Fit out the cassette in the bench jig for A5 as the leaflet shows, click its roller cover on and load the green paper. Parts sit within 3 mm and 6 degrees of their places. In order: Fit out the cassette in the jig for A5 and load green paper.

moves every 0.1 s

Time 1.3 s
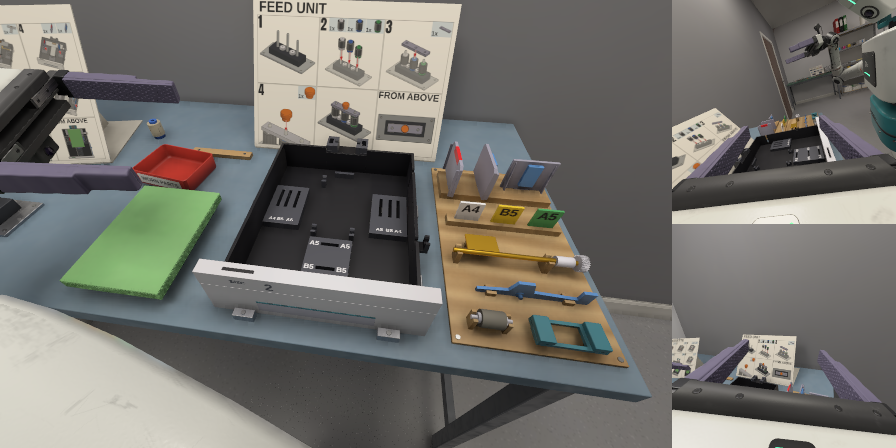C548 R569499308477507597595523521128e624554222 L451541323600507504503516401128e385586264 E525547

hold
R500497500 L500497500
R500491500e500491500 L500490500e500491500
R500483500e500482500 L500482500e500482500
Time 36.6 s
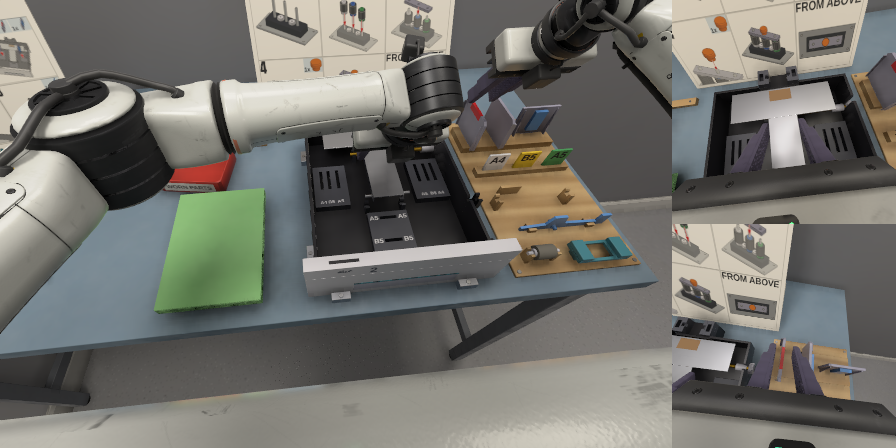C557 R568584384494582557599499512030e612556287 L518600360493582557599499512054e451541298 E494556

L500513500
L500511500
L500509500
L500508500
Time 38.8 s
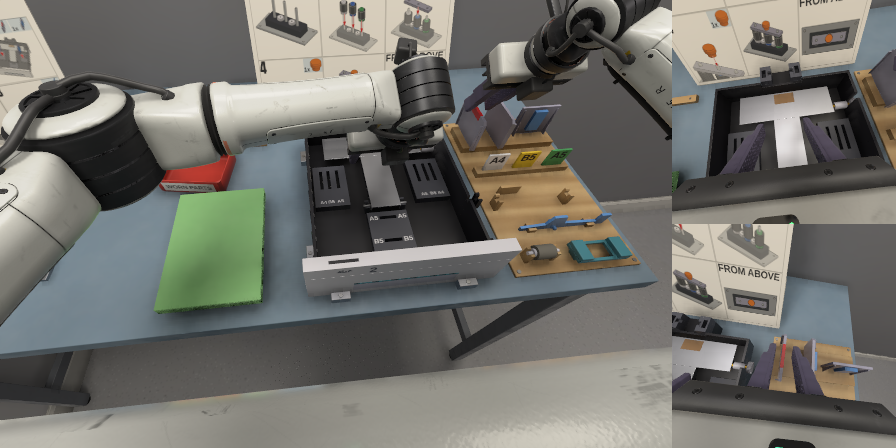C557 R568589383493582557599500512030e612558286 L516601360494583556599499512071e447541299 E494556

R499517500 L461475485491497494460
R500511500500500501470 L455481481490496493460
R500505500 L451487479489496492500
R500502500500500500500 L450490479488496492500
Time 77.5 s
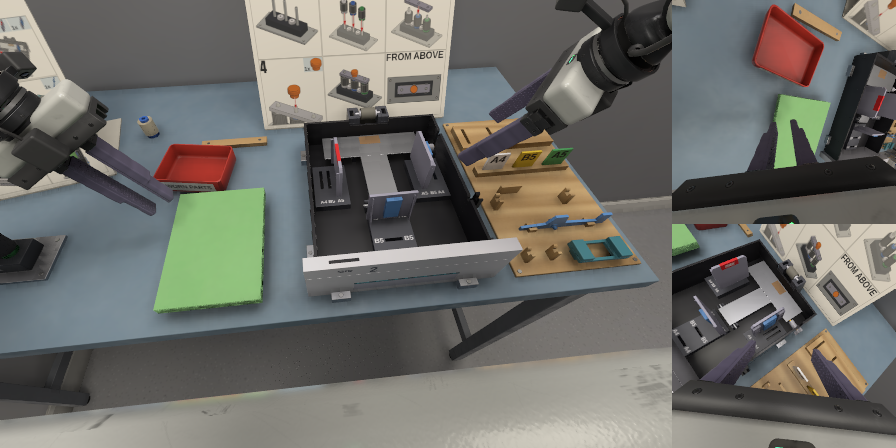C557 R560583350471588538563488576104e628535271 L430591323543590505580460544025e369545253 E494556

R539501469496518501500
R538501469496518501500
R538502469497519501500
R538503469497519501500
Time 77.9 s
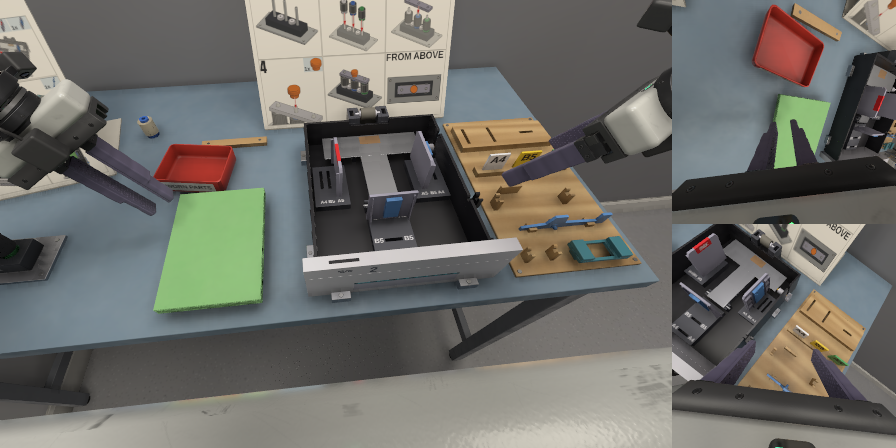C557 R578583336480589541583493555104e635532252 L430592323543590505580460544025e369545253 E494556

R538503469497518502500
R538504469497518502500
R538506469497519502500
R536509469498518502500
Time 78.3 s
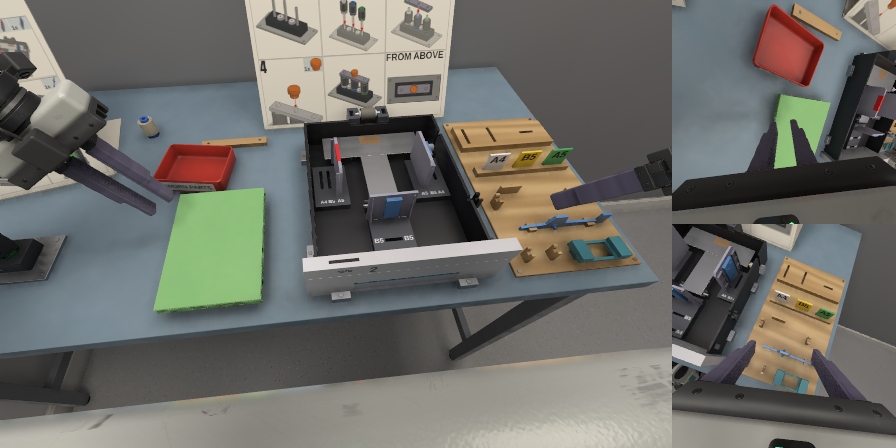C557 R594585323489590542595497530104e637528231 L430592323543590505580460544025e369545253 E494556

R534512471498517502500
R528516477498514502500
R520519484499509501500e495499479
R510518492499505500500e498500492
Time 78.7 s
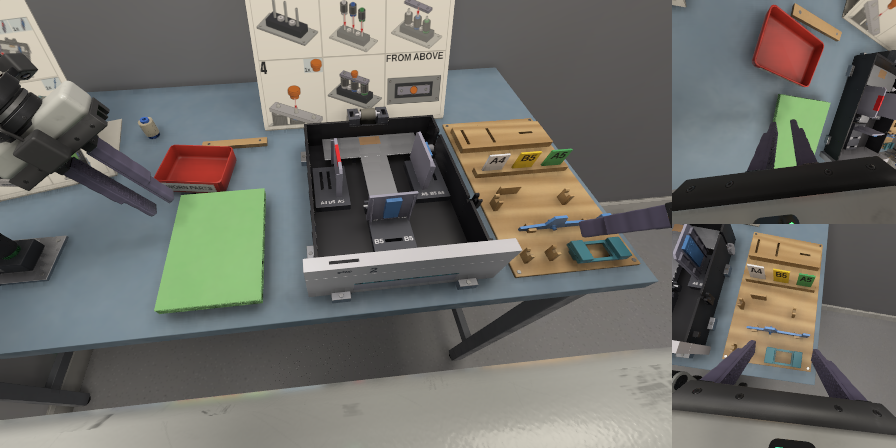C557 R605593314495590542599500512104e634526215 L430592323543590505580460544025e369546252 E494556

R503514498e500499500
R500509499
hold
R500500500
hold
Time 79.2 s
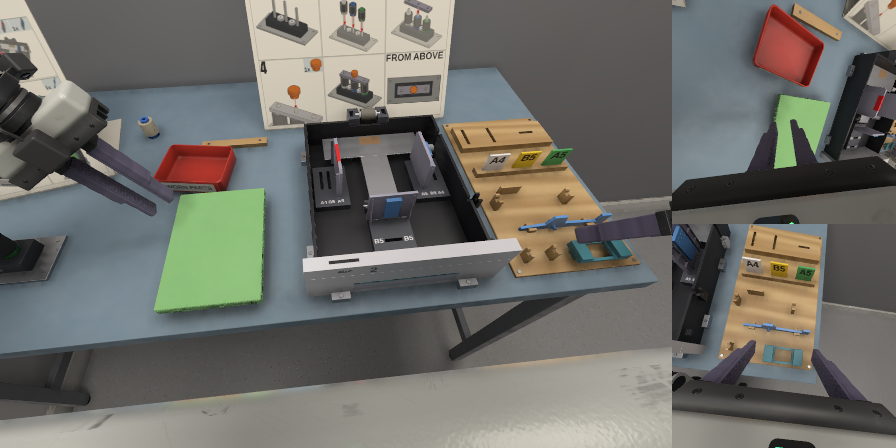C557 R605596314495591542599500511104e634525215 L430592323542590505580460544025e369545253 E494556

hold
hold
hold
R500506500500499500500
R501513499500498500500
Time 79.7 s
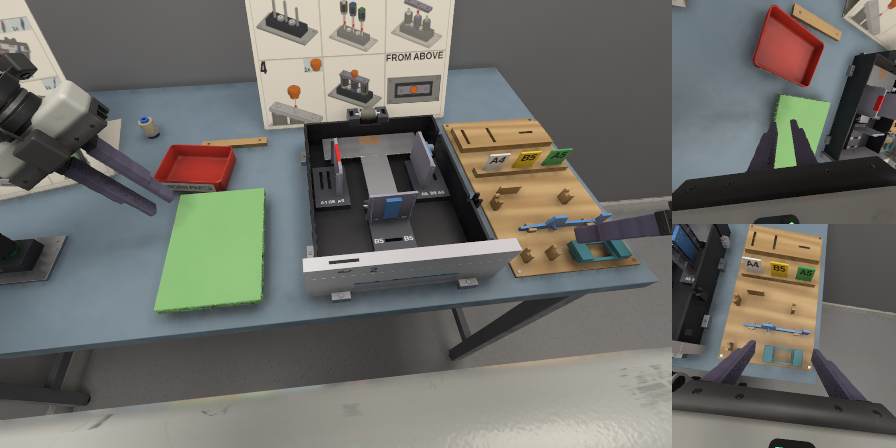C557 R605597314495591542599500512104e634525216 L430592323542590505580460544025e369545253 E494556

R501517499
R500518500
R499514500
R500509500
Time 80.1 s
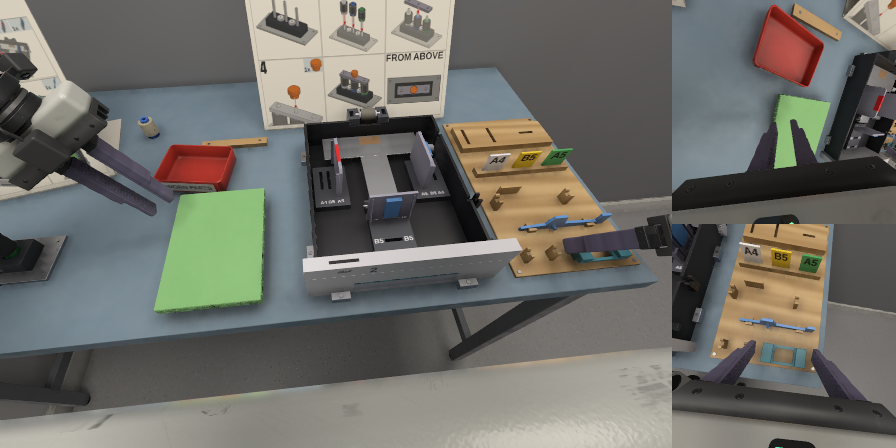C557 R606604314495591542599500513104e635525217 L430592323542590505580460544025e369545252 E494556

R500504500
hold
hold
R500500500500500500460
R500500500500500500460
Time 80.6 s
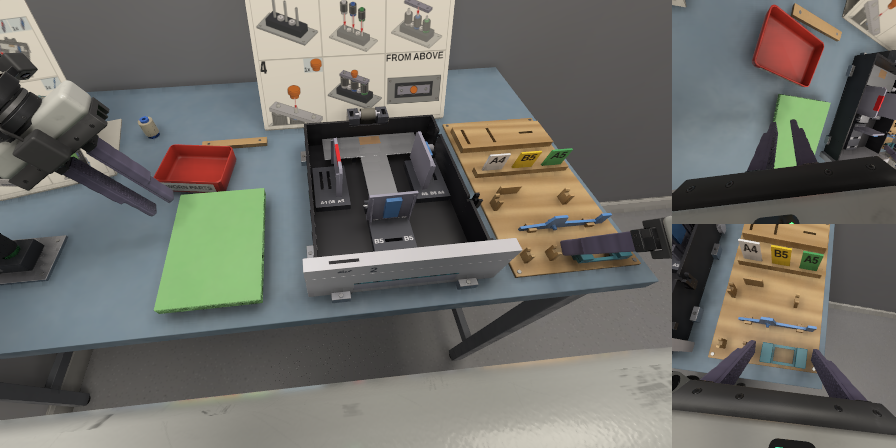C557 R606605314495591542599500513104e635525217 L430592323542590505580460544025e369545253 E494556

R500500500500500500460
R500500500500500500460
R500500500500500500490
R500500500500500500490
R500500500500500500490
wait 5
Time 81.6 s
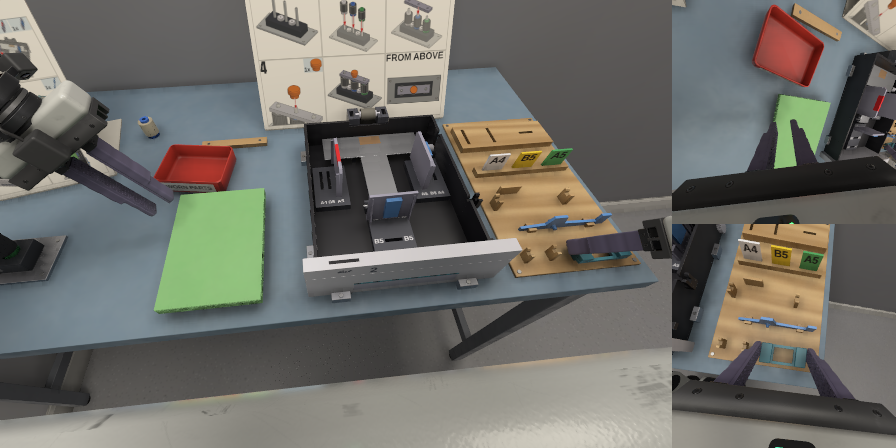C557 R606605314494591542599500513083e635525217 L430592323542590505580460544025e369545253 E494556

R500490500
R499479501
R493471505
R486468512
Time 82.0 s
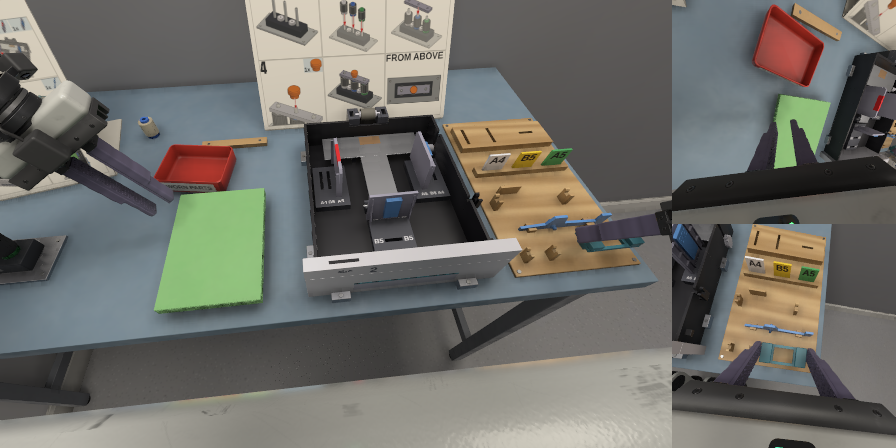C557 R603595315495591542599500513083e635525217 L430592323542590505580460544025e369545253 E494556

R475471522
R466476529
R461482533
R459486535
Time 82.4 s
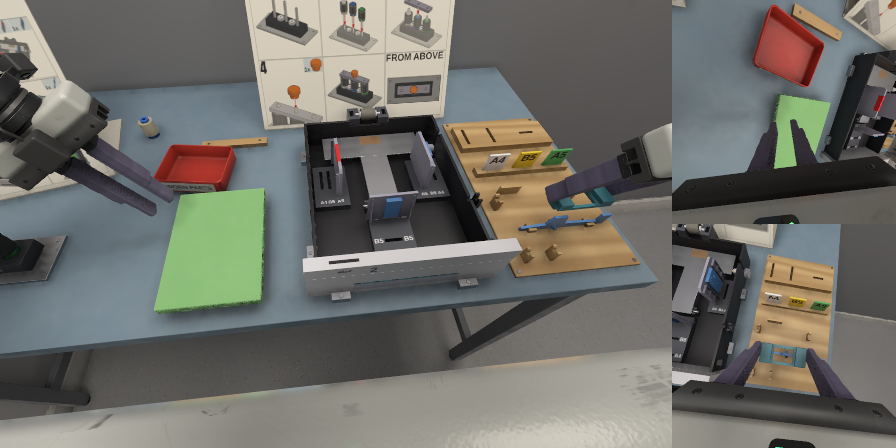C557 R588586328495591541599500513083e637529236 L430592323542590505580460544025e369545253 E494556

R459489535
R459491535
R458493535e482507561
R458494535
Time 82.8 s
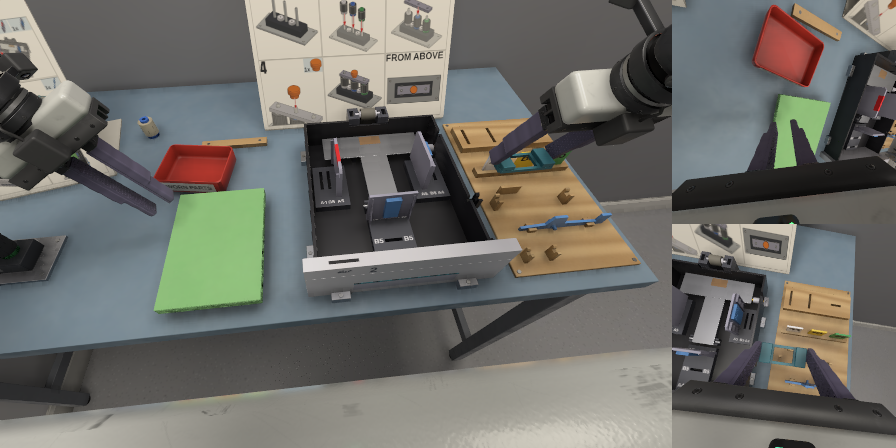C557 R570582343495591541599500513083e631534265 L430592323542590505580460544025e369545253 E494556

R458495536
R458497535
R458497535501501500500
R458497535
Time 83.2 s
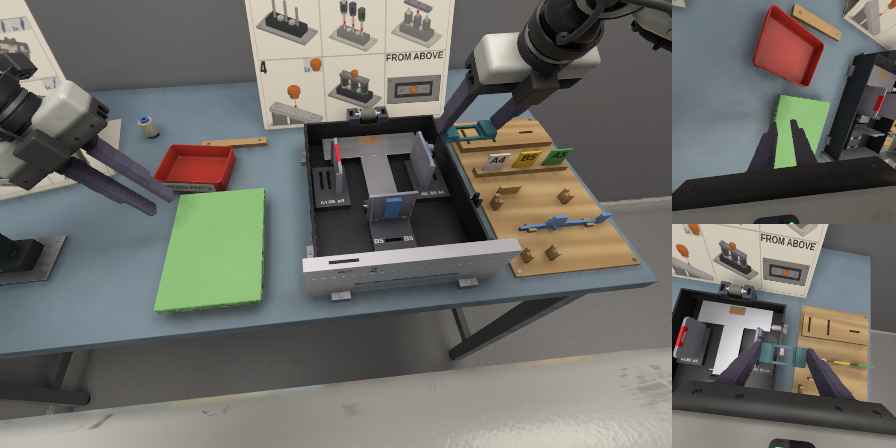C557 R551580358495591541599500512083e617536287 L430592323542590505580460544025e369545253 E494556

R458498535
R458499535
R458500535
R459501536
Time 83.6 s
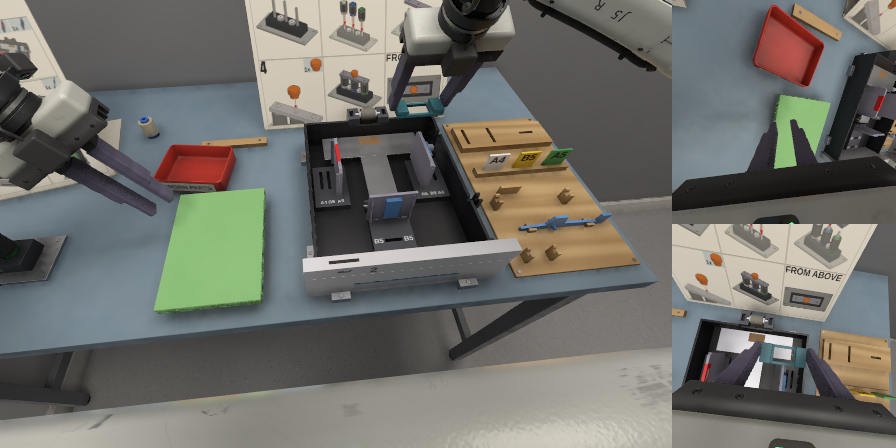C557 R532580374495591541599500512083e598536302 L430592323542590505580460544025e369545253 E494556

R459504536
R460507534
R466512529
R475517522
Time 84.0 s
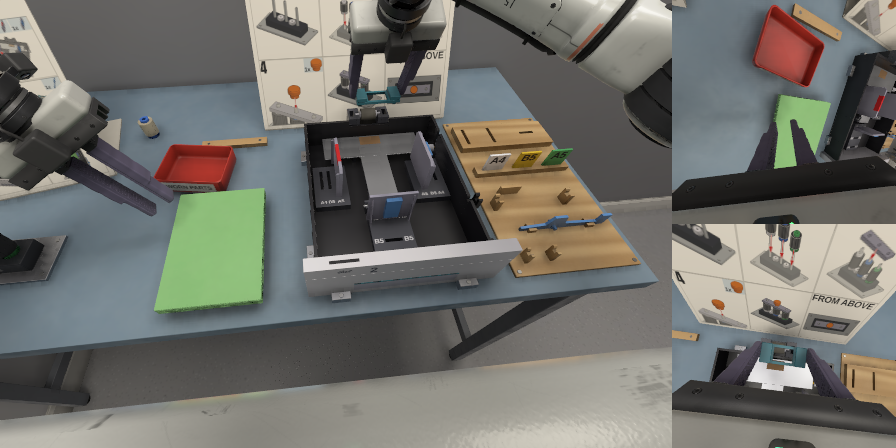C557 R516584387496591541599499512083e577535311 L430592323542590505580460544025e370545253 E494556

R487517513
R496514505
R501508501
hold
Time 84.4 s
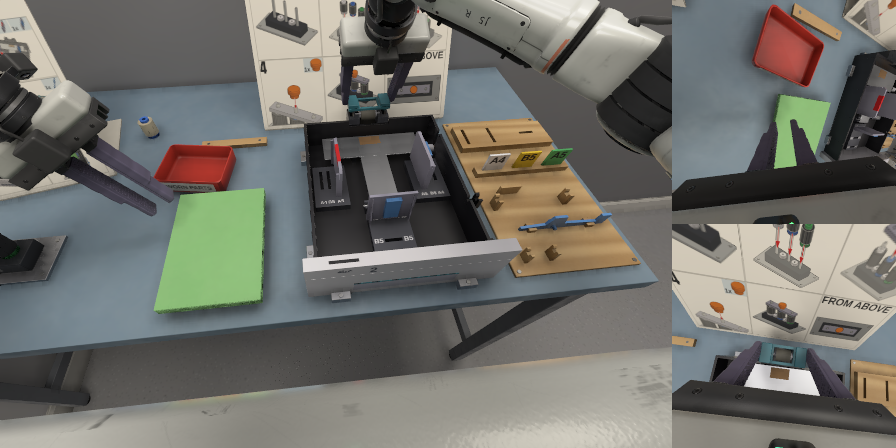C557 R514589389495591542599500512083e573538311 L430592323542590505580460544025e369545253 E494556

R500501500
hold
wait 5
R501501500
R501503500
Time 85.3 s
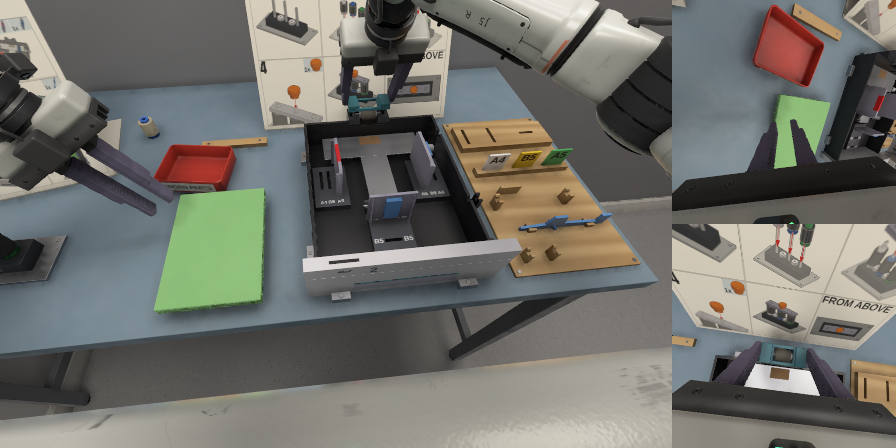C557 R514590389495591542599500512083e573538311 L430592323542590505580460544025e369545253 E494556

R500505501
R500506501
R500506500
R500505500
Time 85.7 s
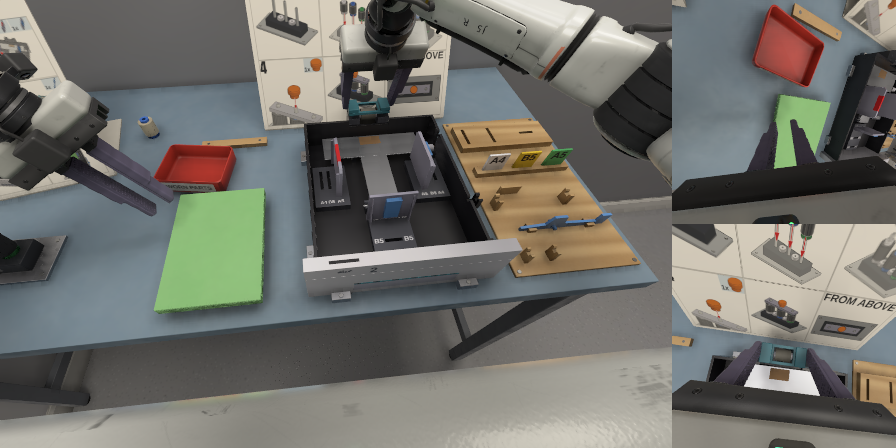C557 R514592389495591542599500512083e573539311 L430592323542590505580460544025e369545252 E494556

R500505500
R500505500
R500504500
hold
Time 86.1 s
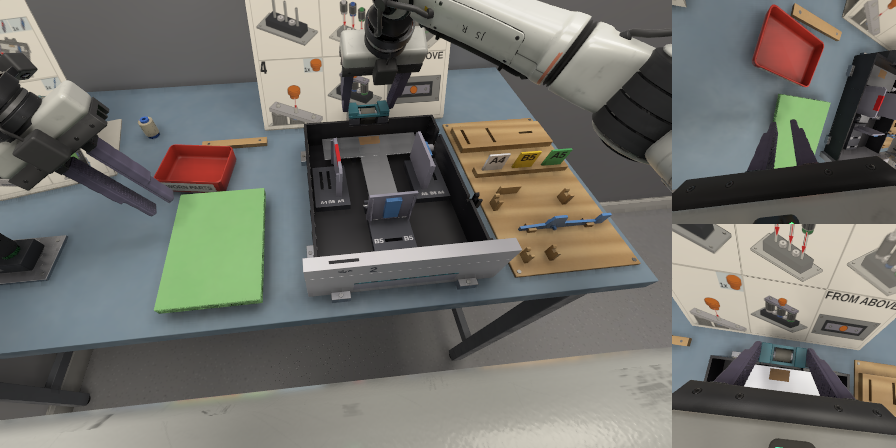C557 R514593389495590542599500512083e573540311 L430592323542590506580460544025e369545253 E494556

hold
R500507500
R500511500
R500516500
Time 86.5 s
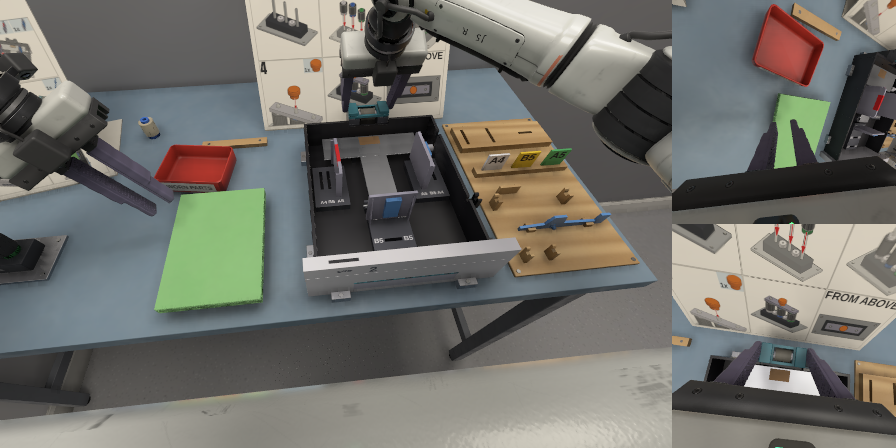C557 R514594390495590543599500512083e574540312 L430592323542590506580460544025e369545253 E494556

R500520500
R500521500 L500501502499500500500
R500518500
R500509500
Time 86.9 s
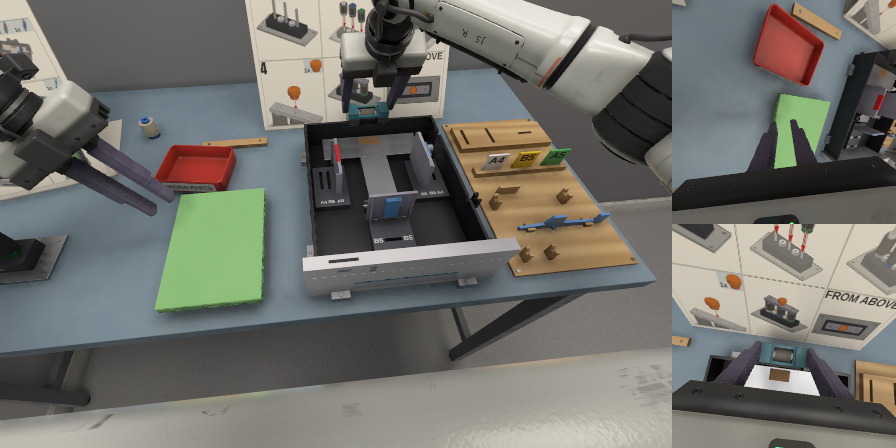C557 R514594390495590543599500512083e574541312 L430592323542590505580460544025e370545254 E494556

R500499500
R500496500
hold
hold
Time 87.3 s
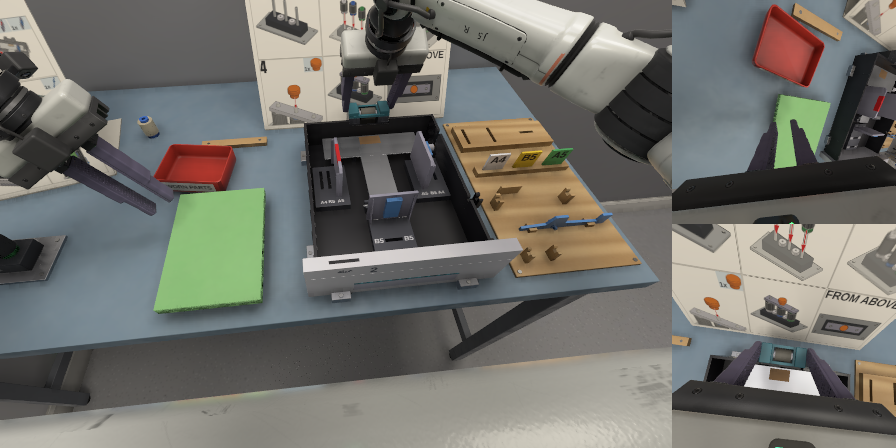C557 R514593389495590542599500512083e574540311 L430592323542590505580460544025e370545253 E494556

hold
R500498500
R500499500499500500517
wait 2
R500502499
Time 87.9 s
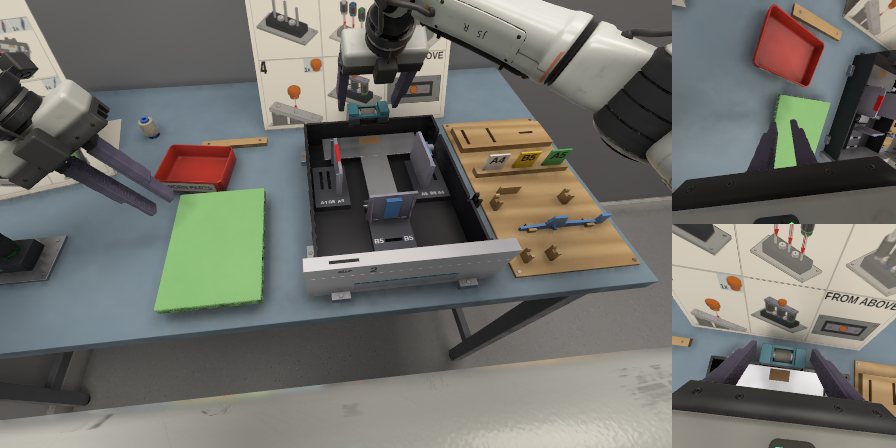C557 R514593389495591542599500512100e573540311 L430592323542590505580460544025e370545253 E494556

hold
hold
hold
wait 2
R501491499
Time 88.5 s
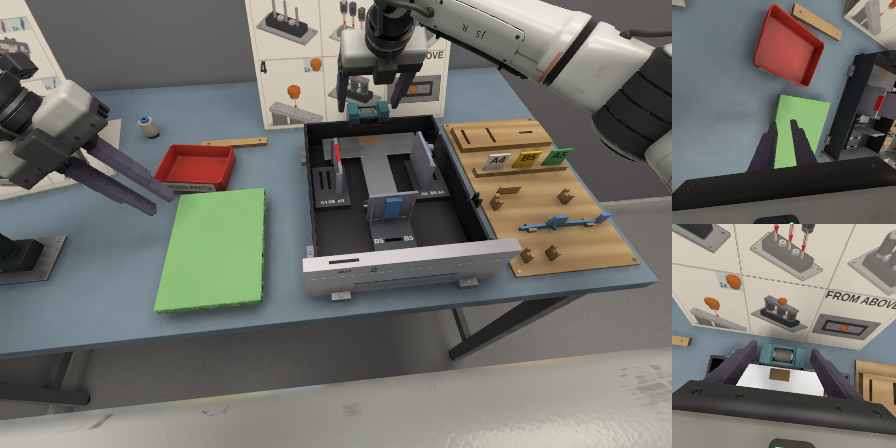C557 R514593389495591542599500512100e573540311 L430592323542590505580460544025e370545253 E494556

R504482497500498500500
R511479491501493500500
R520482485501489500460
R526487480500485500460
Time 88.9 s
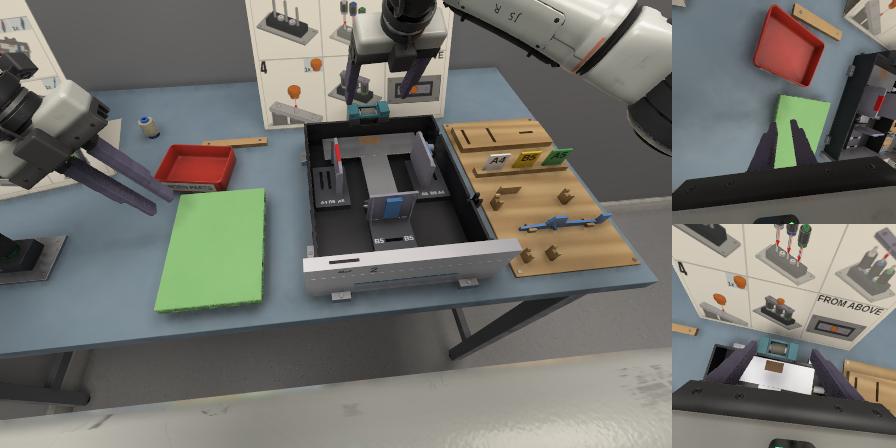C557 R519586385491590542598500522100e582537309 L430592323543590505580460544025e370545253 E494556

R529491476500482500460
R531494474501482501460
R532496474501482501460
R531497475500481500466
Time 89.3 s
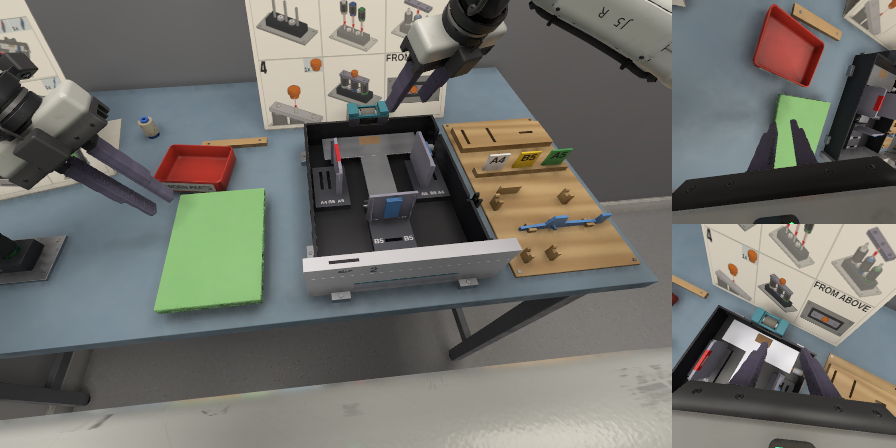C557 R532582375479589540588500547060e602538300 L430592323543590505580460544025e370545253 E494556

R531499474500481500500
R531499474500481501500
R531500474500482501500
R531500474500482501500
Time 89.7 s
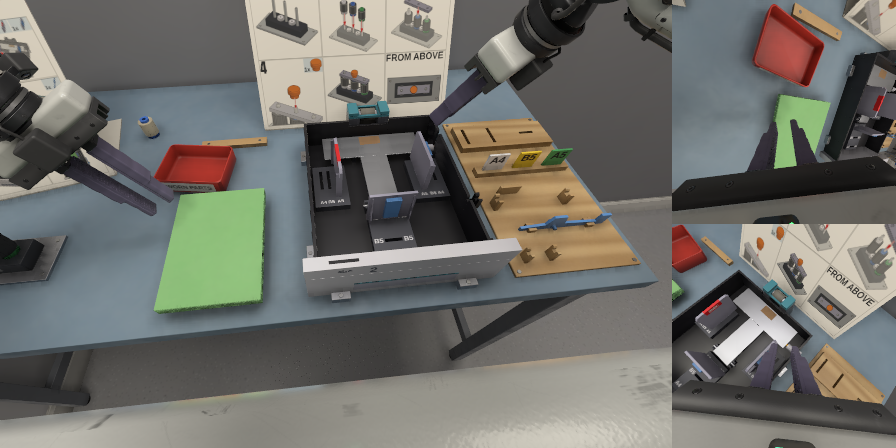C557 R544582365469589534574499567026e617539287 L430592323543590505580460544025e370545253 E494556

R531501474500481501500
R531501474500481501500
R531502473500482500500
R531502473500482500500
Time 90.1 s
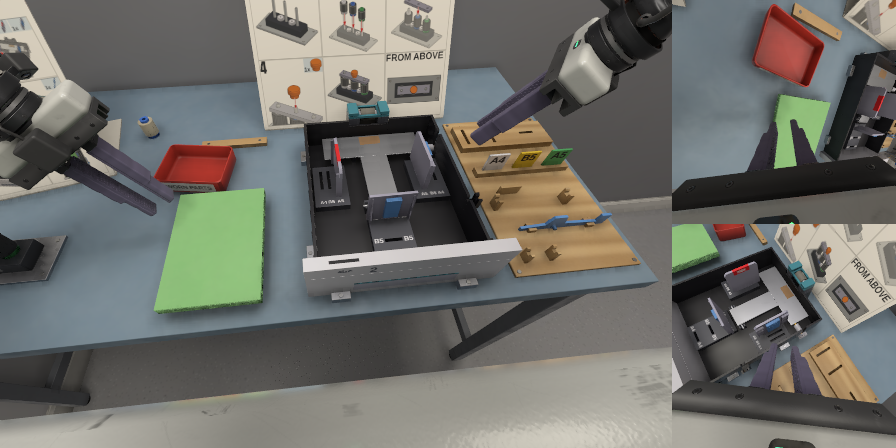C557 R560582352459588524550499587026e627539274 L430592323543590505580460544025e370545253 E494556

R532502473500481501500
R532503473499481501500
R532504473499481501500
R532506473500481501500
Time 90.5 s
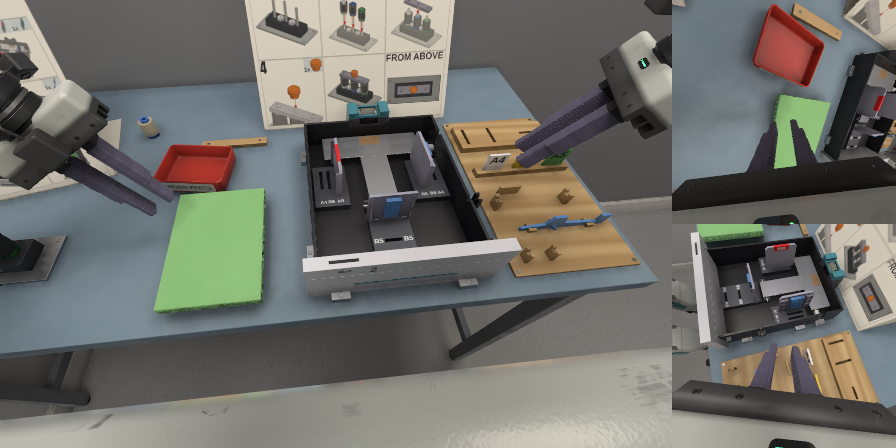C557 R574583340453587511523500597026e632537263 L430592323543590505580460544025e370545253 E494556

R532507473500482500500
R531510474500482500500
R529513476500483501500
R523517481499487501500
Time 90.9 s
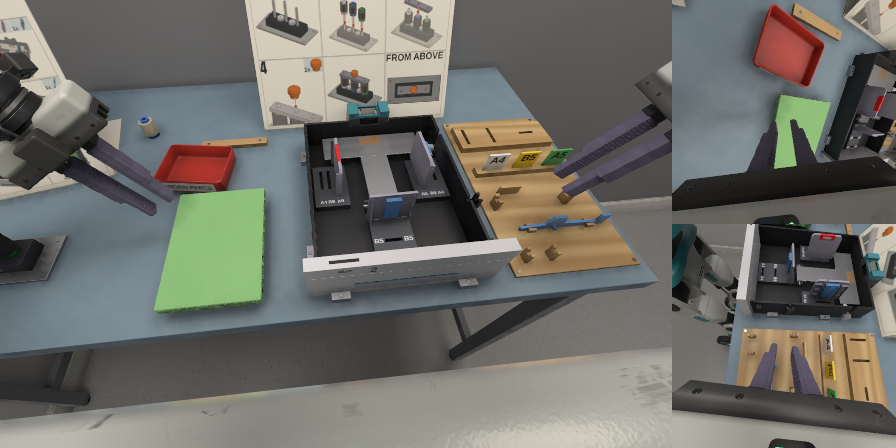C557 R588587329450587499496499600026e634535256 L430592323543590505580460544025e370545253 E494556

R516520486499491500500
R508518493500495499500
R503514498
R500508500
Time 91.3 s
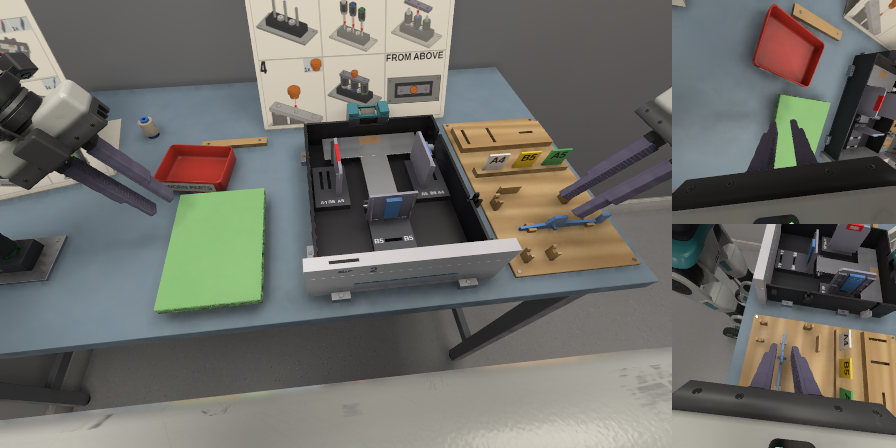C557 R592595325450587494488500599026e635536254 L430592323542590505580460544025e370545253 E494556

hold
hold
hold
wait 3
R500506501
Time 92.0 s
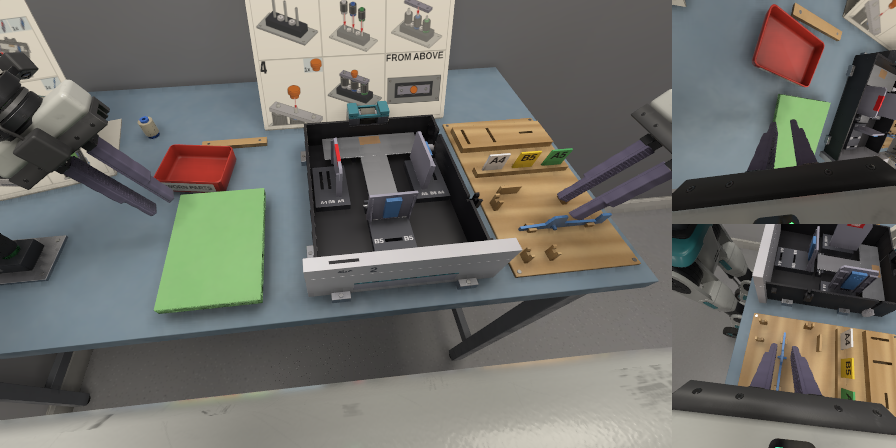C557 R592595325451587494488500599026e635536255 L430592323542590505580460544025e370545253 E494556

R500513501
R500517500
R500517500
R500514500
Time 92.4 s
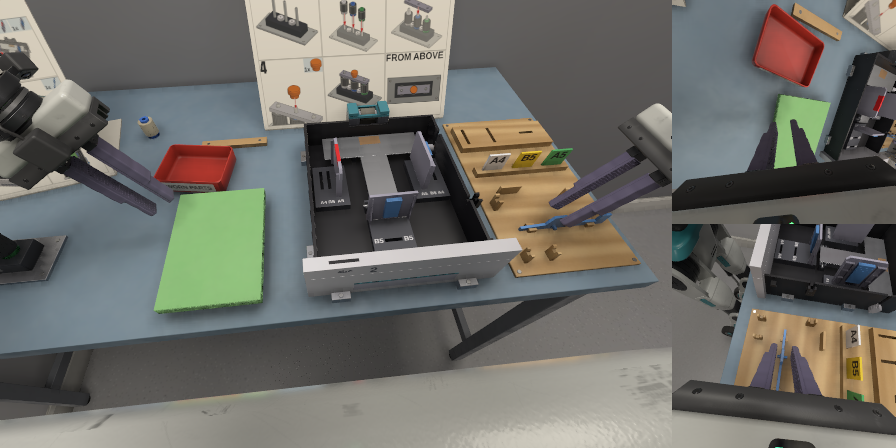C557 R592602325450587494488500599026e635537255 L430592323542590505580460544025e370545253 E494556

R500509500
R501504500
hold
hold
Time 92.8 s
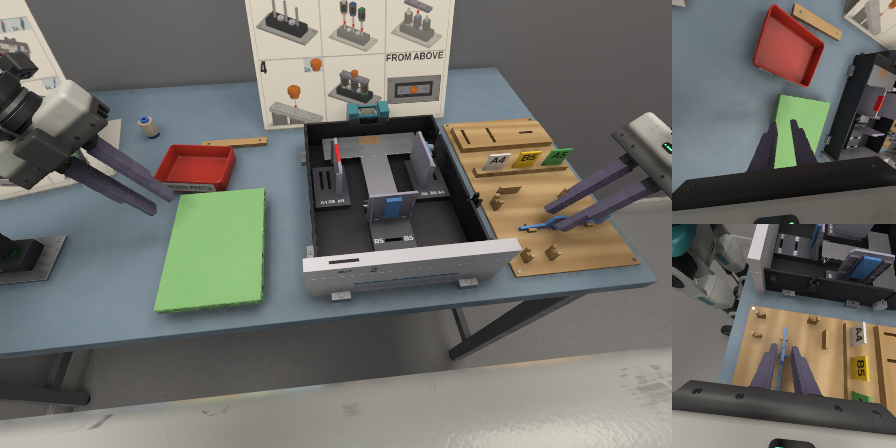C557 R592605325451587494488500599026e634537255 L430592323542590505580460544025e370545253 E494556

R500500500500500500474
hold
hold
hold
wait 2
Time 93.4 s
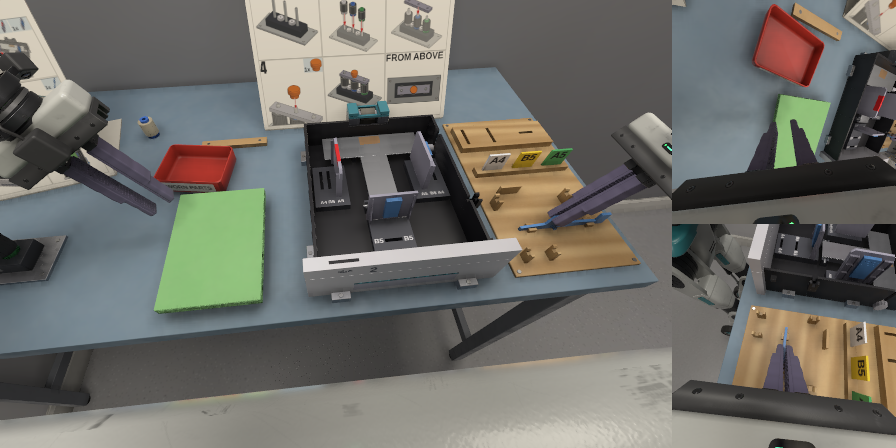C557 R592605325450587494488500599004e634537255 L430592323542590505580460544025e370545253 E494556

hold
hold
R500489500
R499477501500501500500
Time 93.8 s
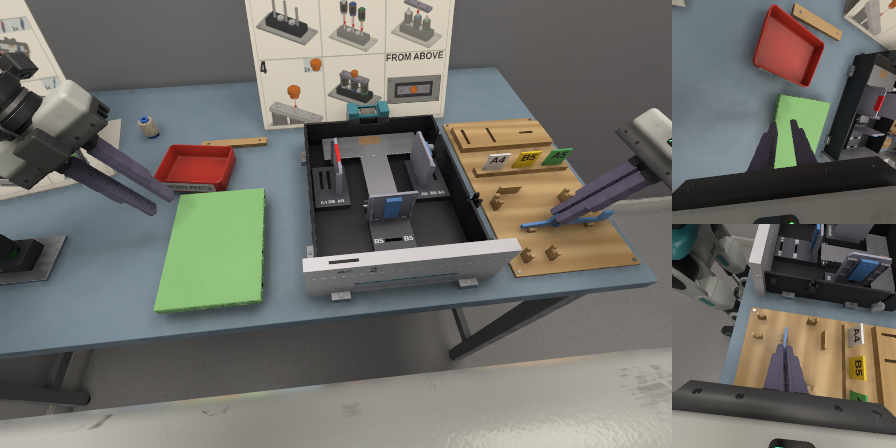C557 R592601325450587494488500599004e634537255 L430592323542590505580460544025e370545253 E494556

R496469501500505500500
R492466501500509500500
R488470503500513500500
R485476504500517501500
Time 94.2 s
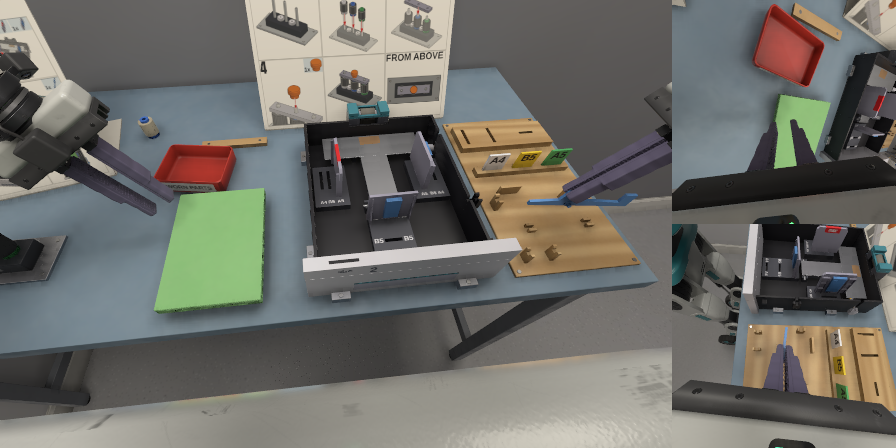C557 R588588326451587502504500600004e635534252 L430592323542590505580460544025e370545253 E494556

R484484504500518501500
R483488504500518501500
R484492505500519500500
R484494504500519500500
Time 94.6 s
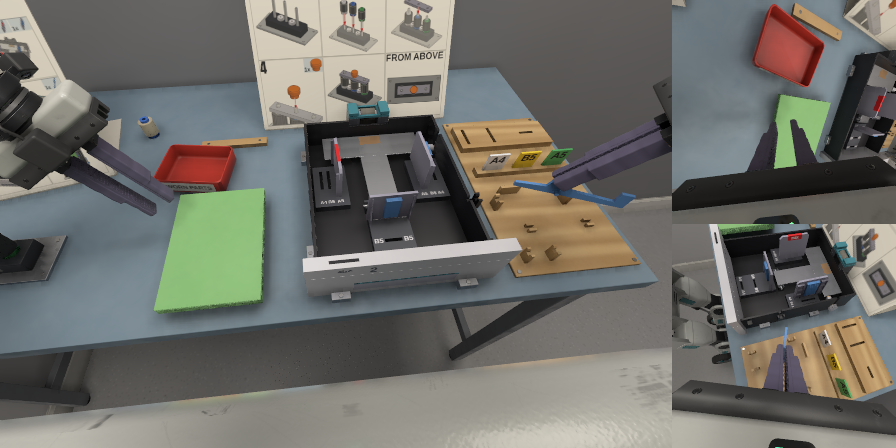C557 R581583328453587516533500595004e636531247 L430592323542590505580460544025e370545253 E494556

R485495504500519501500
R485496504500519501500
R485496504500519500500
R485495503500519500500
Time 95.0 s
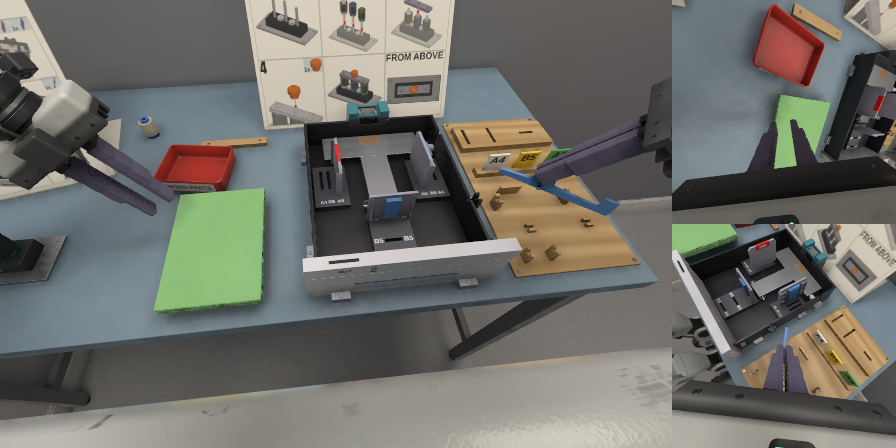C557 R574581330460587529558500581004e637530244 L430592323542590505580460544025e370545253 E494556

R485495503500518501500
R485496504500518501500
R485496504500519500500
R486496503500519500500
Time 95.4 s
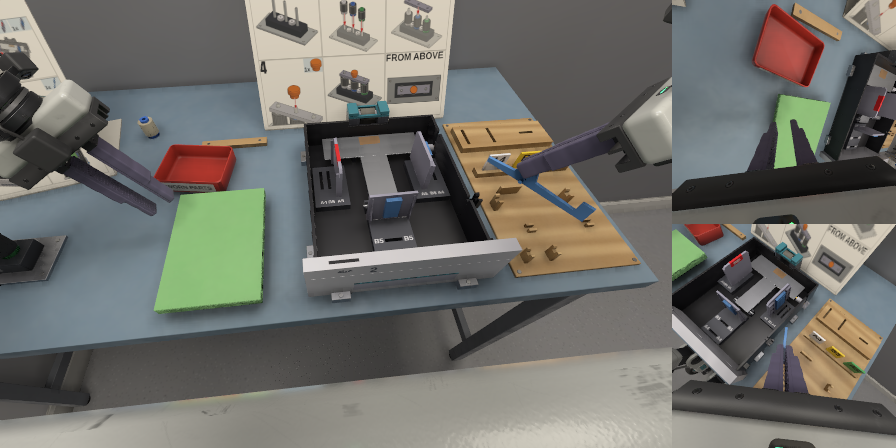C557 R567579331469587539579500562004e636531247 L430592323542590505580460544025e370545253 E494556

R486496503500519500500
R486496502500519500500e496507523
R486496502500519500500e494506528
R486497502500519500500e491506531
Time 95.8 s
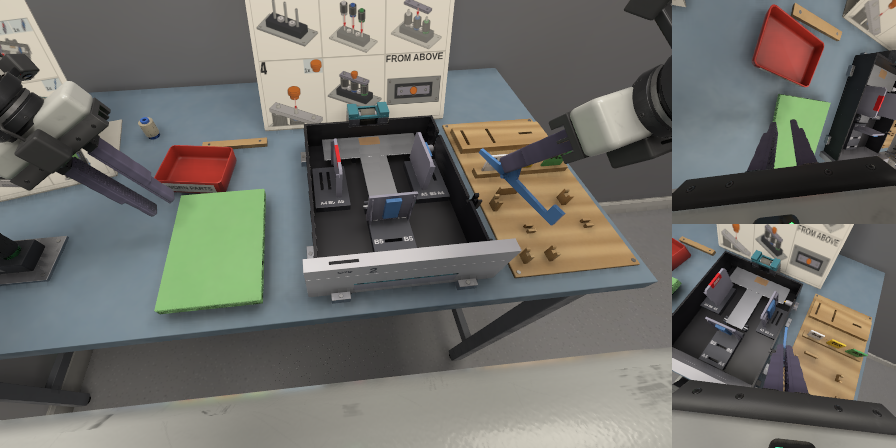C557 R561578332482587547593500537004e634534257 L430592323542590505580460544025e370545253 E494556

R487502502499518500500e488507533
R488507502499517500500
R490516501500513501500
R493523501501509500500
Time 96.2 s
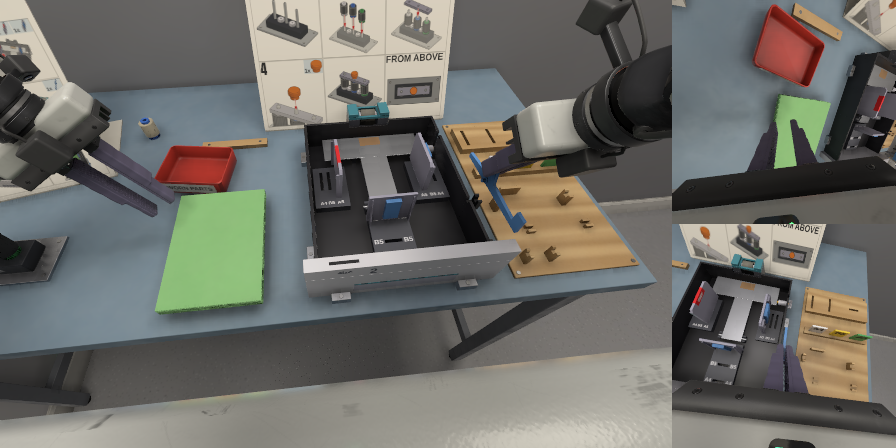C557 R557583333493587549599500515004e629538269 L430593323542590505580460544025e370545253 E494556

R497521500500505500500
R499515500
R500508499
hold
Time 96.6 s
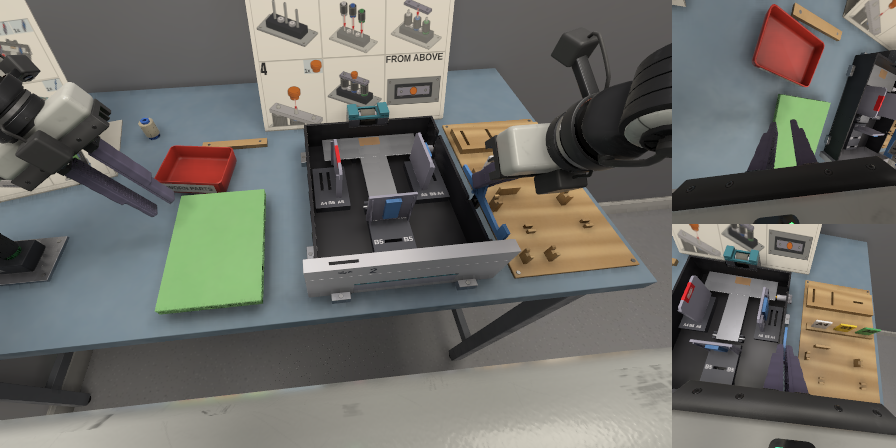C557 R556589333494587550599500512004e628541270 L430592323542590505580460544025e370545253 E494556

R500500500
hold
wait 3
R500502500
R500504500
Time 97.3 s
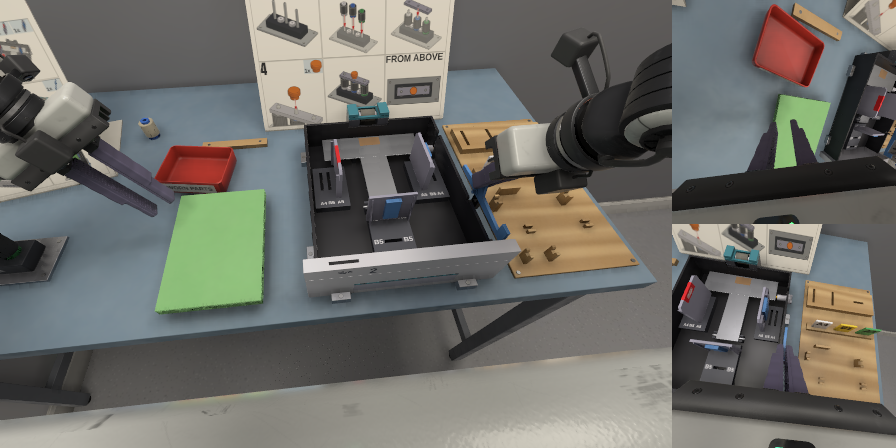C557 R556589333494587549599500512004e628541270 L430592323542590505580460544025e370545253 E494556

R500505501
R500505501
R499505500
R499506500
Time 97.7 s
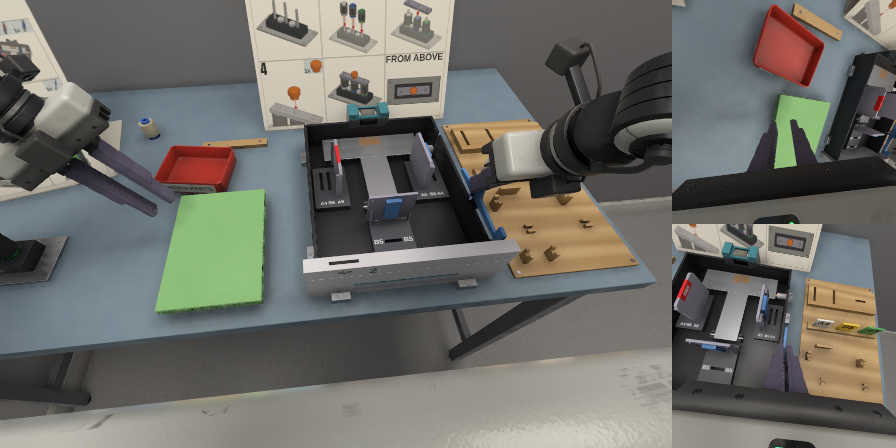C557 R556591333494587549599500512004e628542270 L430592323542590505580460544025e370545253 E494556

R500506500
R500506500
R500506500
R500507501
